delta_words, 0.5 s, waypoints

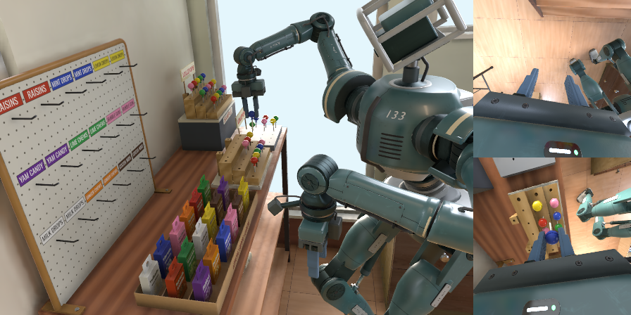R 15 474 1317, 5 100 -2, 97 -6 -23, 24. L 121 562 625, 0 100 0, 42 0 91, 53. Base. Camera 686, -4 44 90, 100 9 0

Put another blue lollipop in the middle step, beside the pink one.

R left 41 down 42 near 72 tipnear 1 tipright 1 close 4 L right 0 tipaway 0 B500500500
